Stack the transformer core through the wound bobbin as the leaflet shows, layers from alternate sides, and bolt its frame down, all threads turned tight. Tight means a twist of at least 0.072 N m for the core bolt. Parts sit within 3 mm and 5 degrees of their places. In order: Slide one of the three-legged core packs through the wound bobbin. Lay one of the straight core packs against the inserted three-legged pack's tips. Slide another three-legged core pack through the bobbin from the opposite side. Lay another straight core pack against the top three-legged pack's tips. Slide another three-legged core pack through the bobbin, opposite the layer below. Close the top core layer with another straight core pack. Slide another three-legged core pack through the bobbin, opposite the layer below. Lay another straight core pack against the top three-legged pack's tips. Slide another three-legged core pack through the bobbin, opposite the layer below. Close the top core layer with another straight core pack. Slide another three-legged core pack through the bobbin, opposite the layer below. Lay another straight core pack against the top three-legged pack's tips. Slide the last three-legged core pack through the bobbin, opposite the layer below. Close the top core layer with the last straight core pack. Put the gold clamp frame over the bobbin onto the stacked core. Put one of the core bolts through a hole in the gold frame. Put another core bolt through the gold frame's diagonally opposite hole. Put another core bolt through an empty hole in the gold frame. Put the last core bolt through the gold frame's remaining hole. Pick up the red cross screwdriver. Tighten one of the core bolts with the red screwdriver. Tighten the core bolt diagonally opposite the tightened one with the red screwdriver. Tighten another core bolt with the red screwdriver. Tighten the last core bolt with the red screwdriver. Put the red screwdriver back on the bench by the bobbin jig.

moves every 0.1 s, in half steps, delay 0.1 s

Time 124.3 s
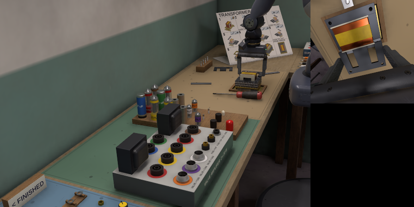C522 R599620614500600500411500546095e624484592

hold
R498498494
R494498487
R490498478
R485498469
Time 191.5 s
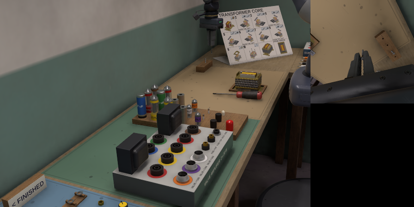C522 R562596660500600500433500575008e614497609

R538498371500480500500
R539496373498480499500
R539496373498478499500
R539496373498478501500
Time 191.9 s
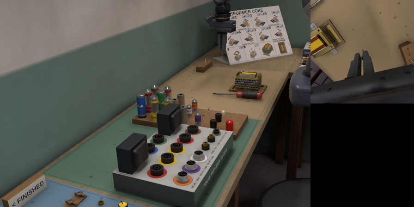C522 R572595629500600500421500561008e624482589

R537498375500480500500
R535502382500482500500
R529508398498482499500
R522528429498488499500
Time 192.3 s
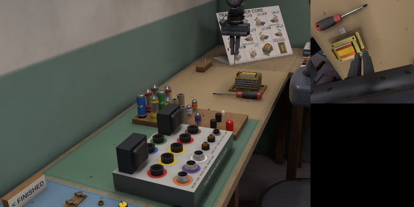C522 R579595606500600501414499550008e632477578

R513548459498494501500
R505548482
R501536496
R500518500
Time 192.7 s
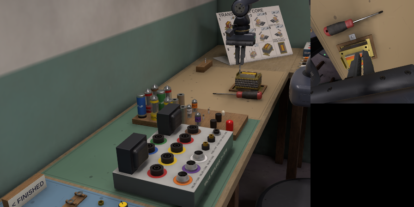C522 R582605598500600500411500546008e628478577

hold
hold
R501500502
hold
R499500502
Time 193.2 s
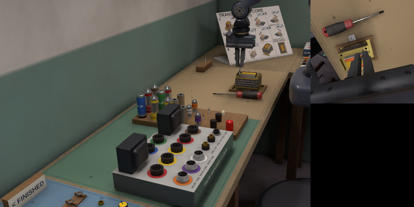C522 R582605598500600500411500546008e628478577

R497500503499498498500
R493500506
R491500507498500499500
R495502504
